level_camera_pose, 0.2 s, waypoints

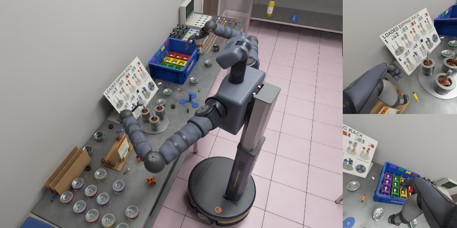R 111 992 1509, -7 100 -7, -74 0 68, 80, tips 15 -1 125, 23 94 126, 6 94 125, -10 40 66, -22 39 60. L -278 1116 965, 24 95 18, 68 -3 -73, 48, tips 15 -16 125, 24 -79 125, 6 -79 125, -10 -40 66, -21 -39 60. Base. Camera 1305, -3 74 67, 100 4 0
R528748627493600493426500568080t500500500i500500500m500500500r500500500l500500500 L431779491524595518568497427048t500500500i500500500m500500500r500500500l500500500 B500500500

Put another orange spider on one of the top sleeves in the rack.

Rl500500499 Lt500501500i500500499m500500499r500500501l501500500 B488500500
